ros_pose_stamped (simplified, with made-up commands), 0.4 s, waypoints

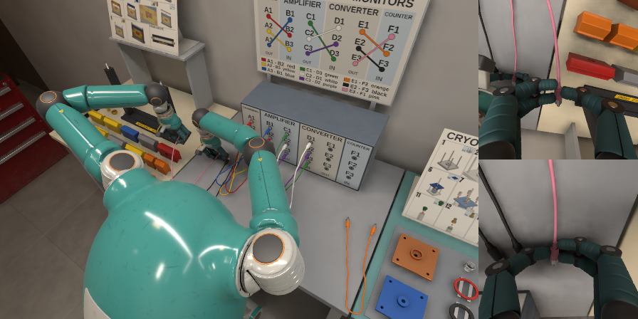R 456 245 0, 12 0 -99, -1 100 0, 8, tips 0 -18 130, 12 7 130, -12 6 131. L 382 355 113, 12 2 -99, -20 98 -1, 4, tips 0 11 129, 12 -9 130, -12 -10 131. Base. Camera -116 -351 868, 52 43 -74, 55 -83 -10
right_pose: {position: {x: 0.4560, y: 0.2454, z: 0.0002}, orientation: {x: -0.005, y: 0.998, z: 0.001, w: 0.059}}
right_gripper: {position: 0.0079}
right_thumb: {thumb_x: 0.0000, thumb_y: -0.0185, thumb_z: 0.1295}
right_index: {index_x: 0.0115, index_y: 0.0067, index_z: 0.1300}
right_middle: {middle_x: -0.0115, middle_y: 0.0063, middle_z: 0.1311}
left_pose: {position: {x: 0.3825, y: 0.3550, z: 0.1130}, orientation: {x: -0.099, y: 0.993, z: 0.003, w: 0.061}}
left_gripper: {position: 0.0037}
left_thumb: {thumb_x: 0.0000, thumb_y: 0.0114, thumb_z: 0.1291}
left_index: {index_x: 0.0115, index_y: -0.0087, index_z: 0.1303}
left_middle: {middle_x: -0.0115, middle_y: -0.0100, middle_z: 0.1308}
base: {forward: 0.0000, left: 0.0000, turn_left: 0.000}

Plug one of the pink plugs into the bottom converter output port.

right_pose: {position: {x: 0.4558, y: 0.2453, z: 0.0193}, orientation: {x: -0.005, y: 0.998, z: 0.000, w: 0.060}}
right_gripper: {position: 0.0000}
right_thumb: {thumb_x: 0.0000, thumb_y: -0.0019, thumb_z: 0.1210}
right_index: {index_x: 0.0115, index_y: -0.0028, index_z: 0.1240}
right_middle: {middle_x: -0.0115, middle_y: -0.0042, middle_z: 0.1236}
left_pose: {position: {x: 0.3828, y: 0.3548, z: 0.1130}, orientation: {x: -0.099, y: 0.993, z: 0.003, w: 0.061}}
left_gripper: {position: 0.0000}
left_thumb: {thumb_x: 0.0000, thumb_y: 0.0000, thumb_z: 0.1222}
left_index: {index_x: 0.0115, index_y: 0.0010, index_z: 0.1249}
left_middle: {middle_x: -0.0115, middle_y: 0.0009, middle_z: 0.1250}
base: {forward: 0.0000, left: -0.0002, turn_left: 0.000}
